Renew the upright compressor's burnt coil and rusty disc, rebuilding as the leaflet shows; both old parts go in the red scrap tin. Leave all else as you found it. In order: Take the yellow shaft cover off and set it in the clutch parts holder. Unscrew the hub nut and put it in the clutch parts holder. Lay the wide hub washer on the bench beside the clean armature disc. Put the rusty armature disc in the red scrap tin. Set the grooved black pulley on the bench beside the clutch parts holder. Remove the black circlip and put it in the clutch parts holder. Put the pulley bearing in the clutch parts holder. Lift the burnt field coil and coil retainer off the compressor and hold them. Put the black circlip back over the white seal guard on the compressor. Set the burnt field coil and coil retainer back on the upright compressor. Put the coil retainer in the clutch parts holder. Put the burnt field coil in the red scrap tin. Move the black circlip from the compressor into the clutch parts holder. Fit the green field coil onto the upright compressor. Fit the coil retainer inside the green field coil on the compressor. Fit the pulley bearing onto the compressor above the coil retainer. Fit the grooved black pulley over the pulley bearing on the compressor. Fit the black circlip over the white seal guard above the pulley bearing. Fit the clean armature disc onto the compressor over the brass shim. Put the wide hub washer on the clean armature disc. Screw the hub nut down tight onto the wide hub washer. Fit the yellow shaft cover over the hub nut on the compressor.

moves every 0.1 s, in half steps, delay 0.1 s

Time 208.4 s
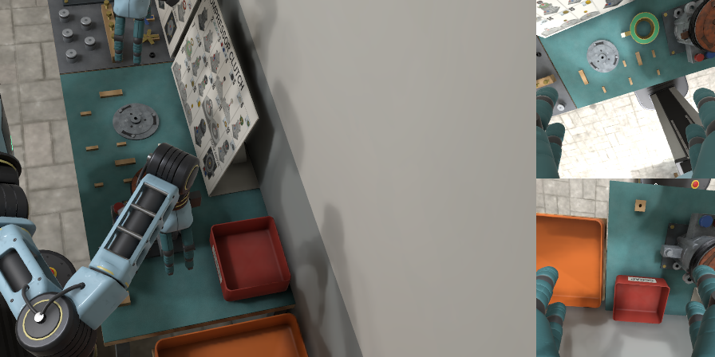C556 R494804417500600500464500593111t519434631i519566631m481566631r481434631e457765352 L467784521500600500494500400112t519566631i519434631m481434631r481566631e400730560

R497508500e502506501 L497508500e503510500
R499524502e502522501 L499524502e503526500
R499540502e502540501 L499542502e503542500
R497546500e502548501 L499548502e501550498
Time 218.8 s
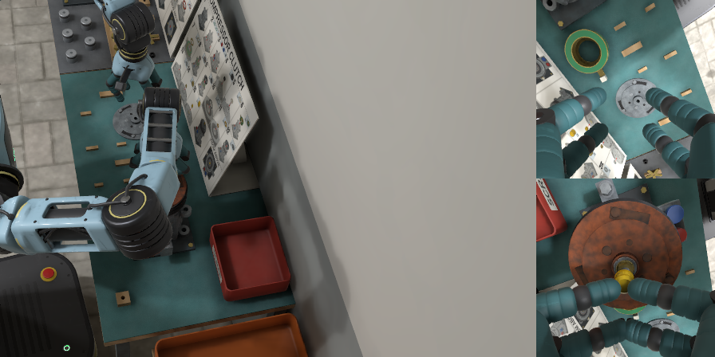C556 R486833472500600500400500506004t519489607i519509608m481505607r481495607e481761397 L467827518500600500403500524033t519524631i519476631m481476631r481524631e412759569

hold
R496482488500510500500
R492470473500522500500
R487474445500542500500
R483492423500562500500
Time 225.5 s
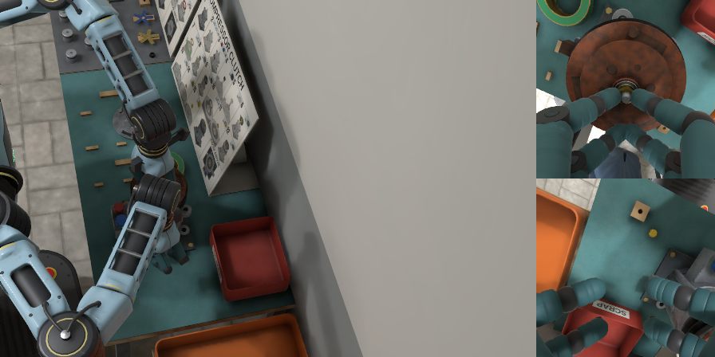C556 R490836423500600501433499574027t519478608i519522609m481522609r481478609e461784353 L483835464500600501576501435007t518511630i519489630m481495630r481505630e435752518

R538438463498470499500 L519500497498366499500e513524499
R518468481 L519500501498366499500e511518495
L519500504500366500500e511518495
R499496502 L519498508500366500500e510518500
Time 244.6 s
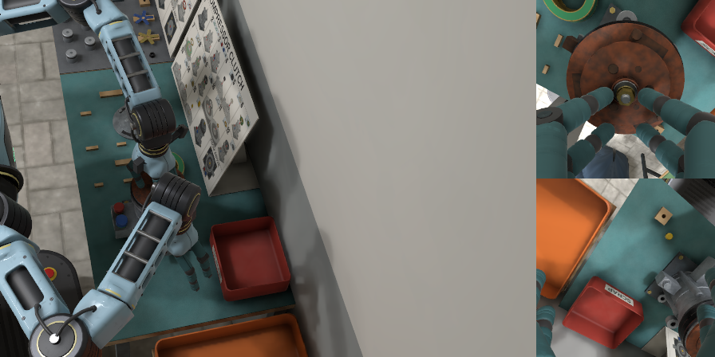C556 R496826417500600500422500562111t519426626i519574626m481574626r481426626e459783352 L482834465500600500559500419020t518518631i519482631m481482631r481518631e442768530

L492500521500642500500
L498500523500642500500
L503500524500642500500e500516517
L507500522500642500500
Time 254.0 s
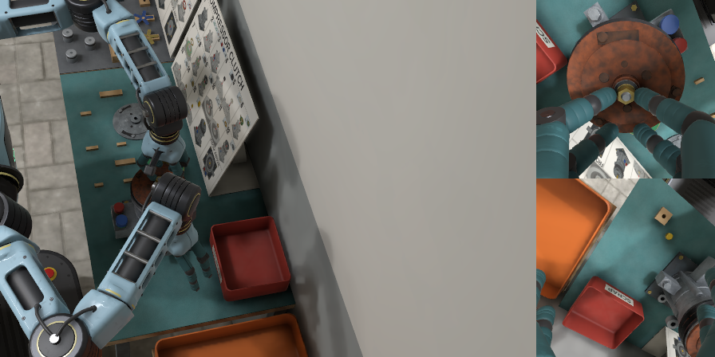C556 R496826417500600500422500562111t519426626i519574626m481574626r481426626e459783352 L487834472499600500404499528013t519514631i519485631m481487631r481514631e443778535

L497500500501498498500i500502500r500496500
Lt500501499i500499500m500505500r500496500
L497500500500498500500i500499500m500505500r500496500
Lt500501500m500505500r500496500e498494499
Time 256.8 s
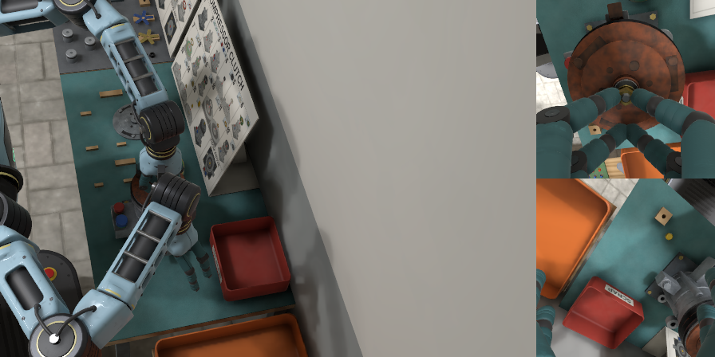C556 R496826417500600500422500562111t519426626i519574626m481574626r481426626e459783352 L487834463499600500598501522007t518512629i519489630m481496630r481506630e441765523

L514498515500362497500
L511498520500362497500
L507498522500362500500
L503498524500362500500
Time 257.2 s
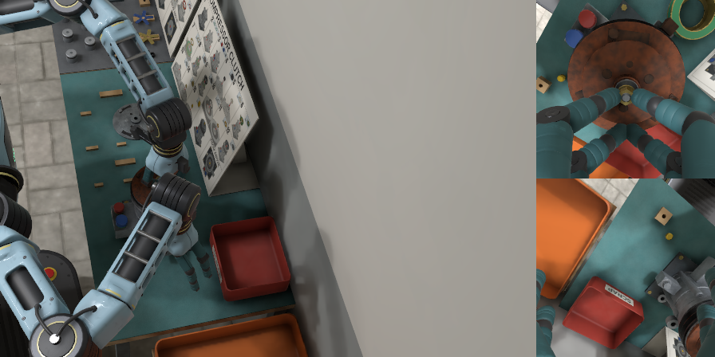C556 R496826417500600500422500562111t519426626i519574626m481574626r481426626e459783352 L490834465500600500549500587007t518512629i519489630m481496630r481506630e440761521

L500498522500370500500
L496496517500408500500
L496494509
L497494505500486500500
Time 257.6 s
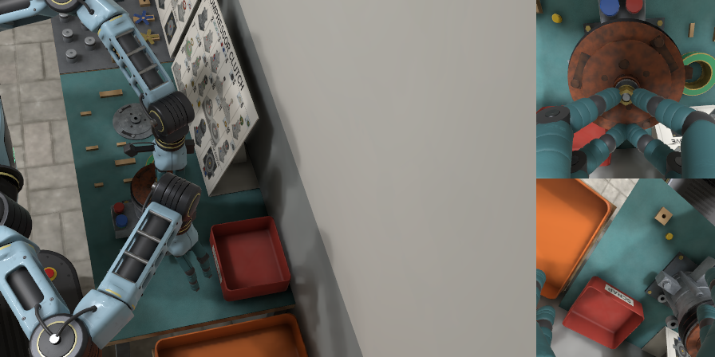C556 R496826417500600500422500562111t519426626i519574626m481574626r481426626e459783352 L490834469500600500471500596007t518512629i519489630m481496630r481506630e438757521

hold
L497498500
hold
hold
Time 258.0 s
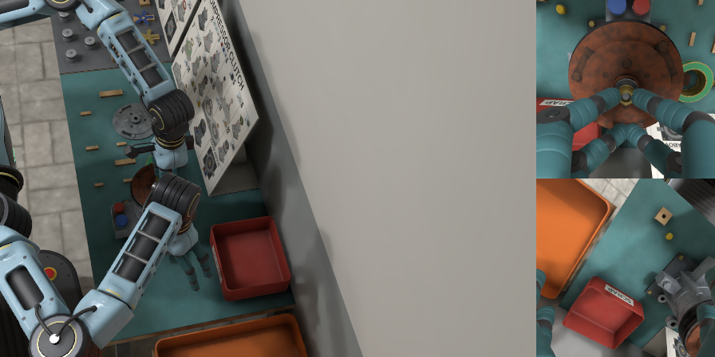C556 R496826417500600500422500562111t519426626i519574626m481574626r481426626e459783352 L490833469500600500468500595007t518512629i519489630m481496630r481506630e438756521

hold
hold
Le512526518
Le525558537
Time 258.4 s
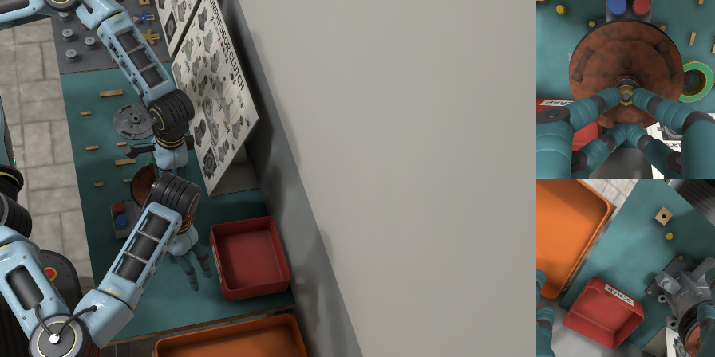C556 R496826417500600500422500562111t519426626i519574626m481574626r481426626e459783352 L490833469500600500469500595007t518512629i519489630m481496630r481506630e438756521

Le533586547
Le532602542
Le527606528
Le521610515
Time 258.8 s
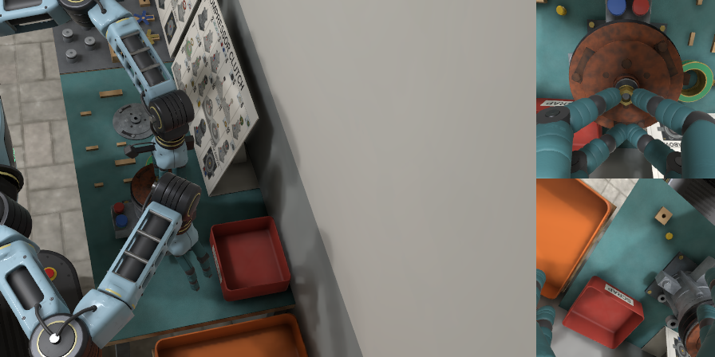C556 R497826417500600500422500562111t519426626i519574626m481574626r481426626e459783352 L490833469500600500469500595007t518512629i519489630m481496630r481506630e442768528

Le516614501
Re500498500 L496498502e507602493
L496490502e504558491
L496480502
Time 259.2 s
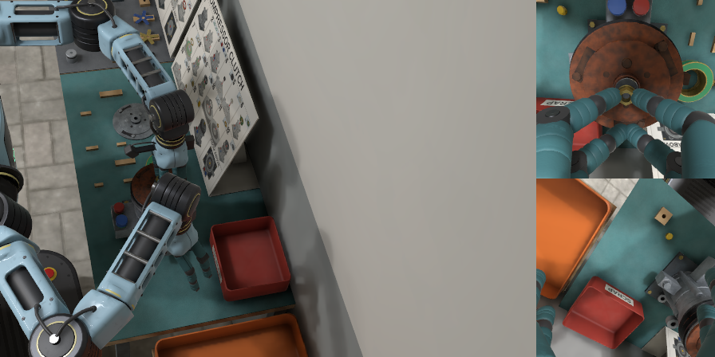C556 R496826417500600500422500562111t519426626i519574626m481574626r481426626e458783352 L490833469499600500469500595007t518512629i519489630m481496630r481506630e445790530

L496474502
L491474506
L481480521
L465490539e490486549
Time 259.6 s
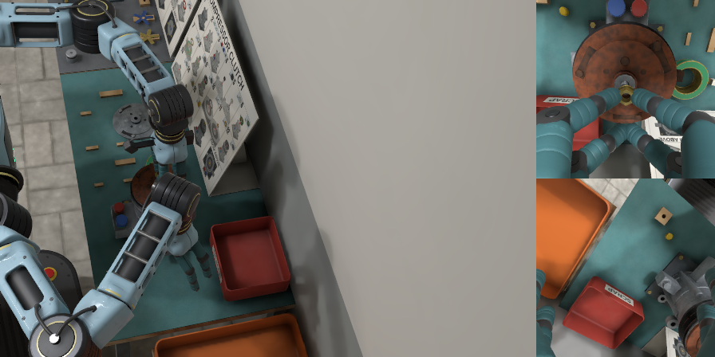C556 R496826417500600500422500562111t519426626i519574626m481574626r481426626e458783352 L490829470500600500469500595007t518512629i519489630m481496630r481506630e445789530

L445506562500502500500e479492583
Re502500501 L428524579e470528596
L419542588e461604585
L420558590500502503500e449630577
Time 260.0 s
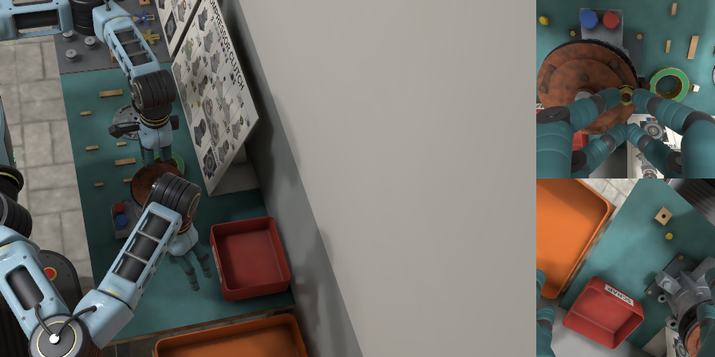C556 R496826417500600500421500562111t519426626i519574626m481574626r481426626e458783352 L480831480501600500469501595007t518512629i519489630m481496630r481506630e442789542

L425574587e439612574
L428584582e431574578
L430588580e423554578
L429590577502502501500
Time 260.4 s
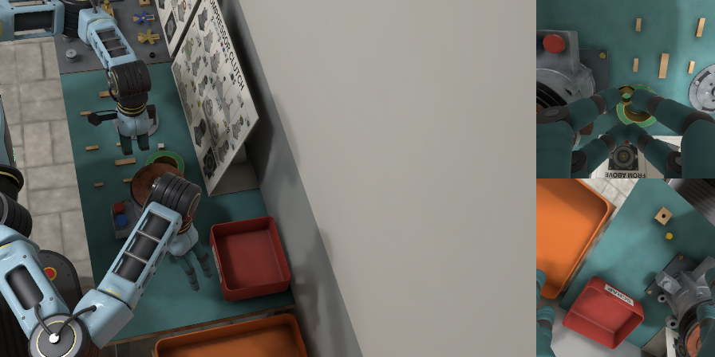C556 R496826417500600500422500562111t519426626i519574626m481574626r481426626e458783352 L468843495501600499470501595007t518512629i519489630m481496630r481506630e431808557

L429590577
L429590577
L431588578500502503500
L434588574
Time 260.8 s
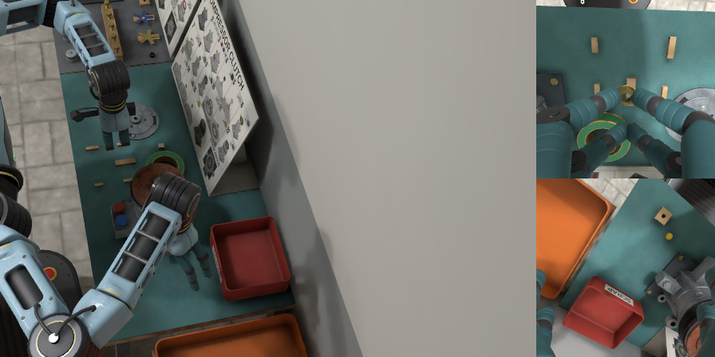C556 R496826417500600500421500562111t519426626i519574626m481574626r481426626e458783352 L456859508501600500471501596007t518512629i519489630m481496630r481506630e415815570

L443584565
L453580550
L471570531
L484556516
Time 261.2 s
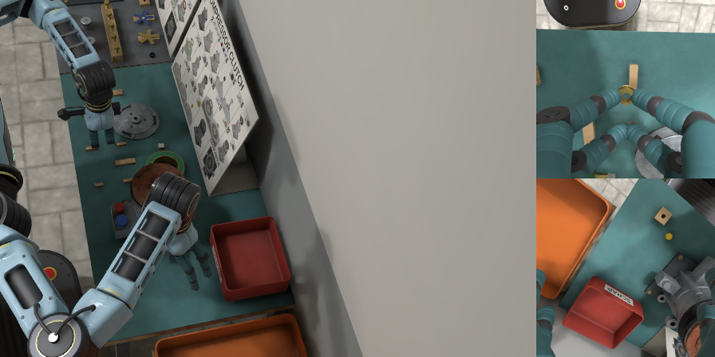C556 R496826417500600500422500562111t519426626i519574626m481574626r481426626e458783352 L446874519500600500471500596007t518512629i519489630m481496630r481506630e399817578

L494534505
hold
hold
hold
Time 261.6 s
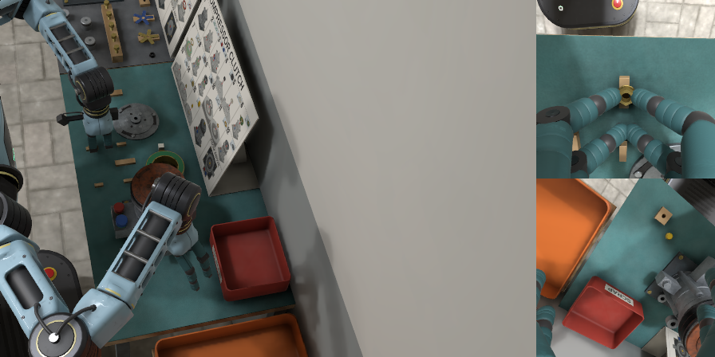C556 R496826417500600500422500562111t519426626i519574626m481574626r481426626e458783352 L445880520500600500471500596007t518512629i519489630m481496630r481506630e396818578

hold
hold
hold
L500500497
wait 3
L499500502500502500500t500488495i499521489m500521487r500480488
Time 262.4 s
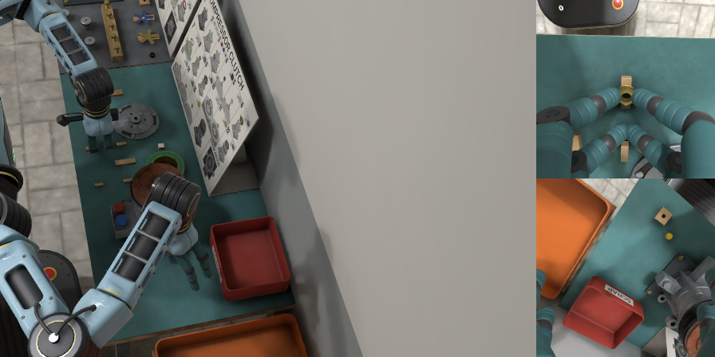C556 R496826417500600500422500562111t519426626i519574626m481574626r481426626e458783352 L445880520500600500471500596007t518512629i519489630m481496630r481506630e396819578

Lt500495498i500510496m500510495r500490495
L497502500t500501500i500499500m500499500r500501500
L497500500500498500500t500503500i500497500m500497500r500503500
Lt500504500i500495500m500496500r500504500
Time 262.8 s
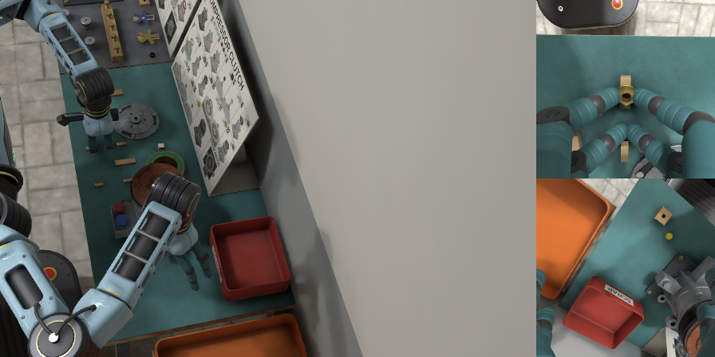C556 R496826417500600500422500562111t519426626i519574626m481574626r481426626e458783352 L445881520500600500472500596011t518514630i519487630m481494631r481508631e396819578

L498496499t500510500i500490500m500485500r500512500
L498480499t500509501r500512500
L498462499501502498500t500504501i500495500m500488500
L499466502m500494500
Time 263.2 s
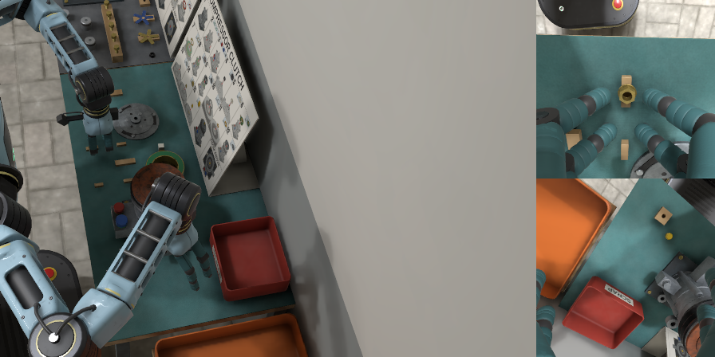C556 R496826417500600500422500562111t519426626i519574626m481574626r481426626e458783352 L445879520499600500471500596028t518523630i519479631m481482631r481518631e396818578

Lr500503500
hold
L497498500
hold
Lt500501501i500499501
Lt500507502i500493502m500493502r500506502
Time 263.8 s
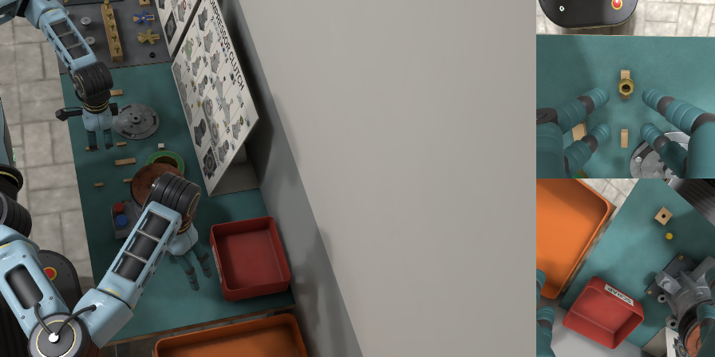C556 R496826417500600500422500562111t519426626i519574626m481574626r481426626e458783352 L445875520500600500472500596027t518522631i519478630m481479631r481522631e396817578

Lt500521504i500479504m500479504r500521504
Lt500534501i500465502m500465502r500535502
Lt500535499i500463499m500462499r500538499
Lt500525497i500472497m500472497
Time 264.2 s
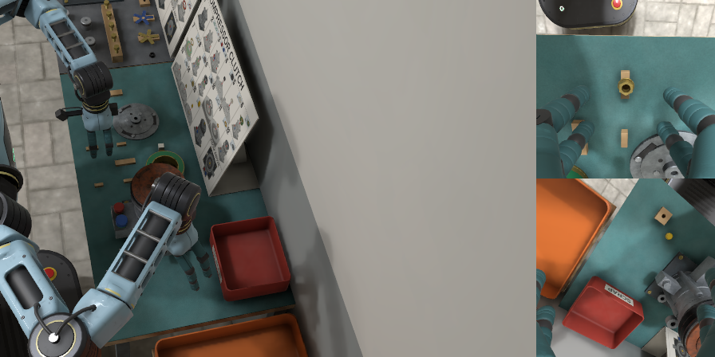C556 R496826417500600500422500562111t519426626i519574626m481574626r481426626e458783352 L445875520500600500472500596076t518547634i519455635m481456635r481545635e396817578

Lt500513497r500515497
hold
Li500498499
L501496498500504500500t500494499i500505499m500505499r500495499
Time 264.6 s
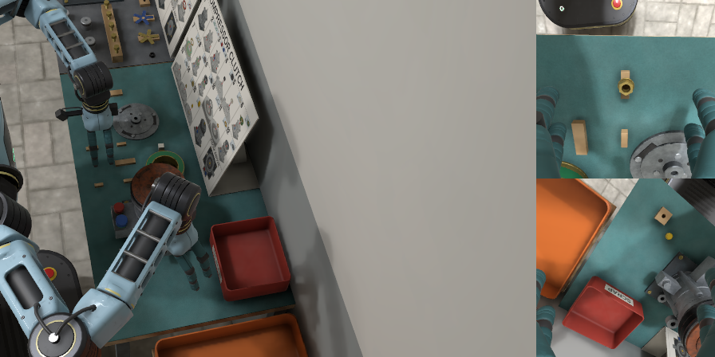C556 R496826417500600500422500562111t519426626i519574626m481574626r481426626e458783352 L445875520500600500472500596112t518566631i519434632m481435632r481565632e396817578

L513480482500528500500t500488500i500512499m500511499r500489499
L522460464500554500500t500488500e552488485
L530446450500574500500t500488500i500511500m500511500r500489500
L532442447500580500500t500488500i500512500m500511500r500488500
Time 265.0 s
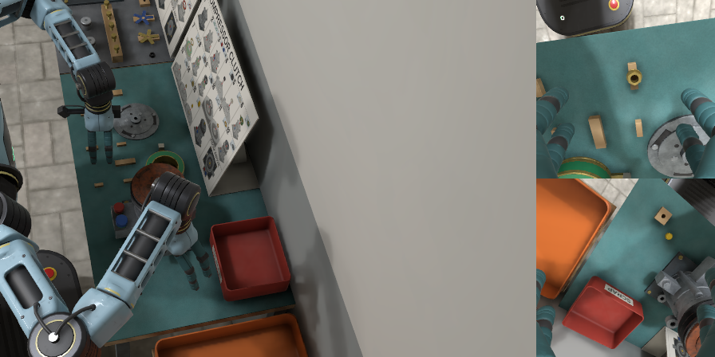C556 R496826417500600500422500562111t519426626i519574626m481574626r481426626e459783352 L448870515500600500498500600091t518553631i519446631m481446631r481554631e403816576

L532440447500582500500t500488494i500512496m500512497r500488496
L529440447498582499500t500488488i500511492m500511493r500488492
L527440448498582499500t500484483i500515485m500514486r500485485
L524442448500580500500t500487485i500515484m500516483r500485484
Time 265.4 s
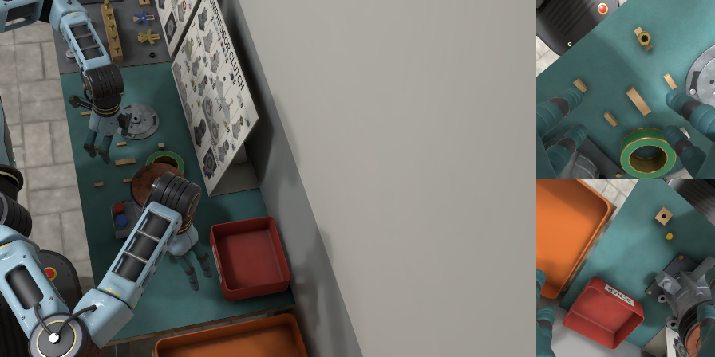C556 R496826417500600500422500562111t519426626i519574626m481574626r481426626e458783352 L454861507500600500541500591064t518539623i519458627m481458628r481541627e413813572

L523442450500580500500t500490489i500513486m500513485r500488486
L522442452500582500500t500491494i500509490m500509489r500491490
L520440453498582499500t500492497i500508494m500508494r500492494e551452465
L521440456500582500500t500497499i500508497m500508497r500492497e548442465
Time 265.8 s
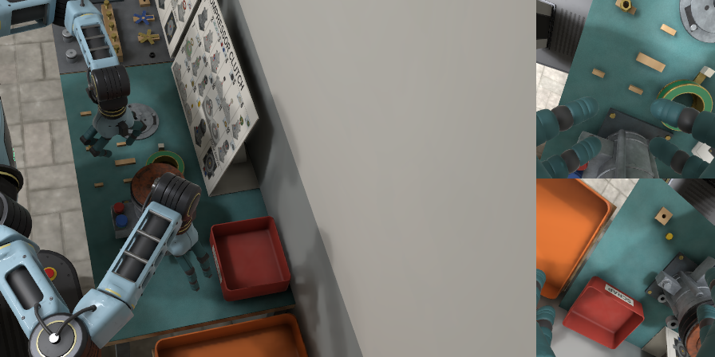C556 R496826417500600500422500562111t519426626i519574626m481574626r481426626e458783352 L458850498500600500580500560034t519524610i519474611m481473611r481526611e423809566

L521440456500580500500t500497500i500503499m500504499r500497499e545444463
L520442458500582500500t500500499i500501499e540440464
L517446458498582499500t500496499i500504498m500504498r500496498e533440467
L517452461498582499500t500499500i500501500m500501500r500499500e528450466
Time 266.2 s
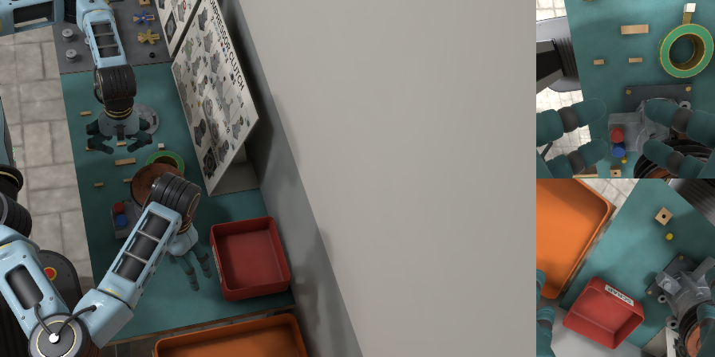C556 R496826417500600500422500562111t519426626i519574626m481574626r481426626e458783352 L463839489500600501600500508026t519520609i519479609m481479609r481522609e433796558

L519460462498580499500t500497499i500505498m500505498r500495498
L520470465498580499500t500501501i500500501m500500501r500500501
L518478467498582499500
L520484468500582500500m500499501r500501501
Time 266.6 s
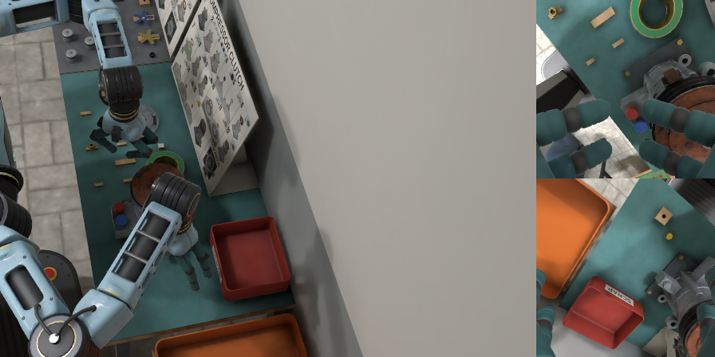C556 R496826417500600500422500562111t519426626i519574626m481574626r481426626e458783352 L467833483500600500594500466022t519519609i519481608m481481609r481519608e436791553

L521486470500582500500
L521486470498582499500
L522488472498582499500
L524490473498582499500
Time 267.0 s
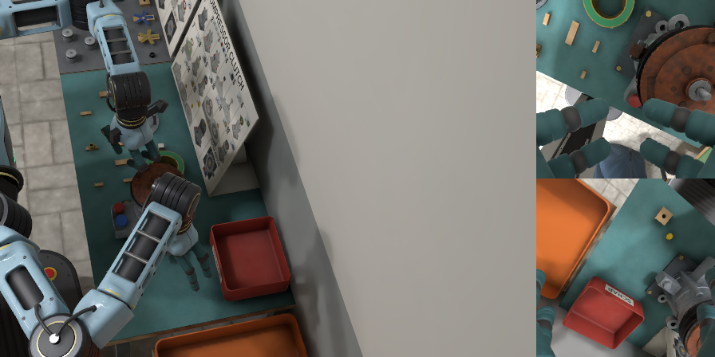C556 R496826417500600500422500562111t519426626i519574626m481574626r481426626e459783352 L471831477499600500565501424023t519520609i519480609m481481609r481519609e440790547

L526498474498582499500
L527504475498580499500
L528514473500580497500
L529520476500578497500
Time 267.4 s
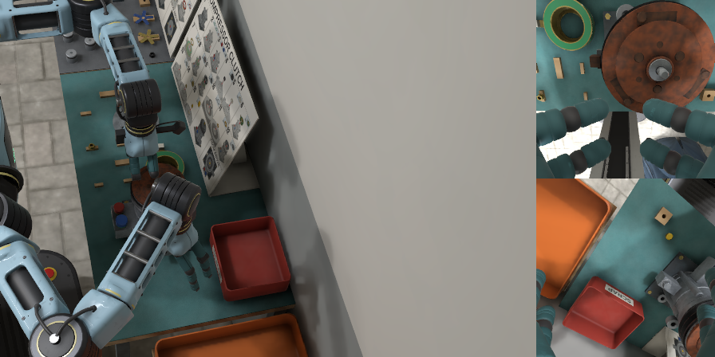C556 R496826417500600500422500562111t519426626i519574626m481574626r481426626e459783352 L476831473499600500521500402024t519520609i519480609m481481609r481519609e442789541

L525526478498568499500
L520530485498554499500
L512536489498536499500
L505536496
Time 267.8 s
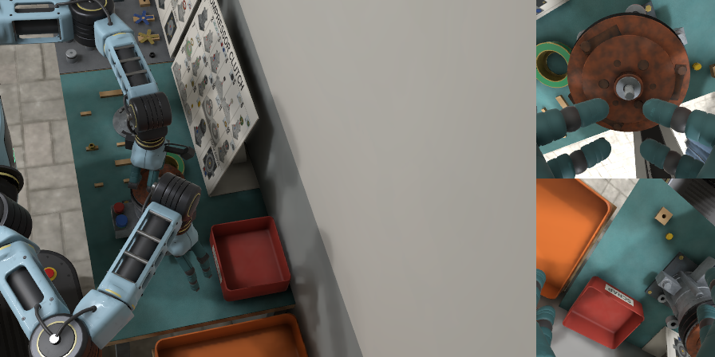C556 R496826417500600500422500562111t519426626i519574626m481574626r481426626e459783352 L481836469499600500482500402024t519520609i519480609m481481609r481519609e444790536

L500526500500508497500
L499512502
hold
L497500500500500500500
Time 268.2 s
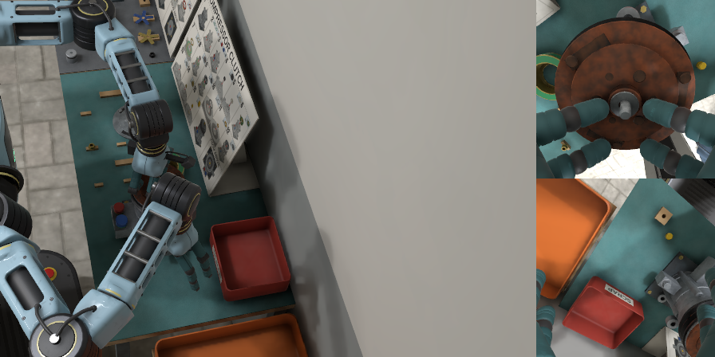C556 R496826417500600500422500562111t519426626i519574626m481574626r481426626e459783352 L481840468500600500476500403024t519520609i519480609m481481609r481519609e444792535

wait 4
L496498502
hold
hold
L496500502
hold
hold
hold
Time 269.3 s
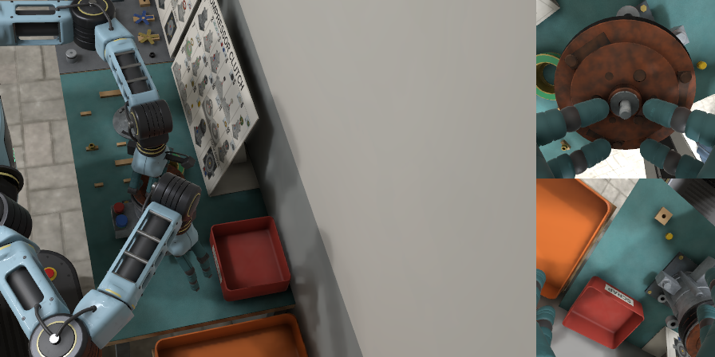C556 R496826417500600500422500562111t519426626i519574626m481574626r481426626e459783352 L481840469500600500476500403024t519520609i519480609m481481609r481519609e444792535

L496498502t500495500i500505500m500505500r500495500
hold
Lt500495500i500505500m500505500r500495500
L498498503500498500500t500495500i500505500m500505500r500495500
Lt500495500i500505500m500505500r500495500
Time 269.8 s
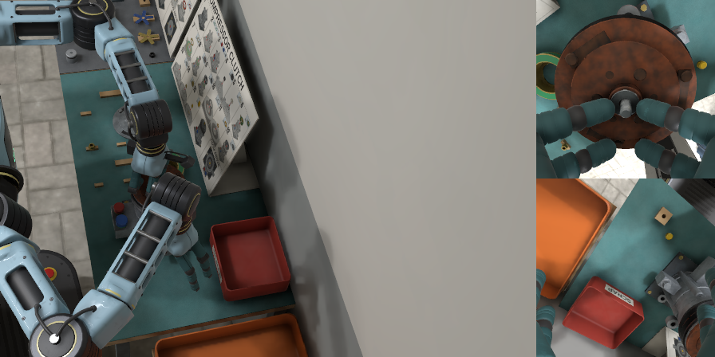C556 R496826417500600500422500562111t519426626i519574626m481574626r481426626e459783352 L481840469500600500476500403014t519515610i519485609m481485609r481515609e444792535

L498498503500500500500t500500499i500500499m500505500r500495500
L498500503i500498500m500505500r500495500
L498500503500500500500t500501499m500505500r500495500
Li500499500m500505500r500495500
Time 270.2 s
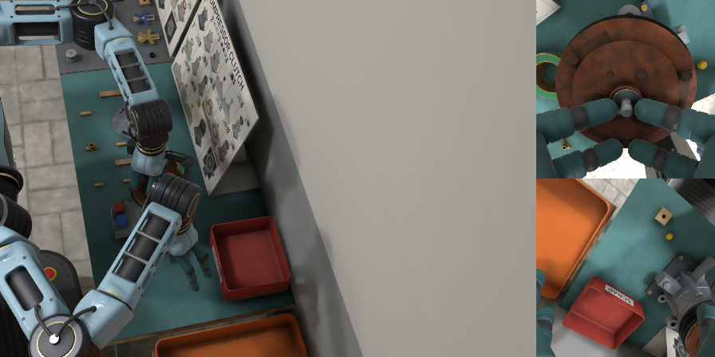C556 R496826417500600500422500562111t519426626i519574626m481574626r481426626e459783352 L481840469500600500476500403012t519514609i519486609m481491609r481509609e444792535

Lt500499499i500501499m500501499r500499499
Lt500497499i500505498m500502498r500498498
Lt500495500i500505500m500503500r500497500
Lm500503500
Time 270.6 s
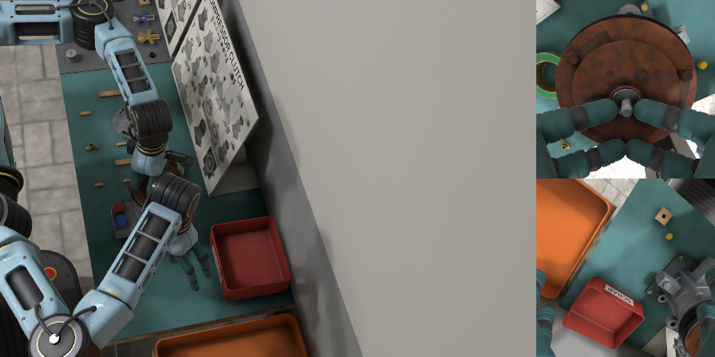C556 R496826417500600500422500562111t519426626i519574626m481574626r481426626e459783352 L481840469500600500476500403010t519513609i519487609m481493609r481507609e444792535

Lt500500499i500501499m500501499r500499499
Lt500499497i500504496m500503496r500497496
L499500502t500497498i500506497m500506496r500495496
L499494502
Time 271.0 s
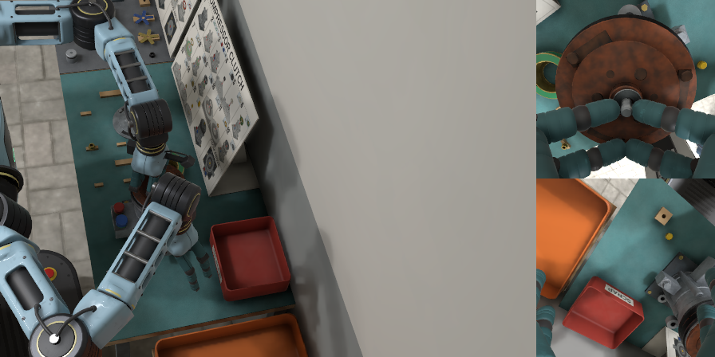C556 R496826417500600500422500562111t519426626i519574626m481574626r481426626e459783352 L481840469500600500476500403007t519512608i519489608m481494609r481506609e444792535

L497490500m500505498
L497486500i500502499
L497482500r500495497
Lm500504498r500496498
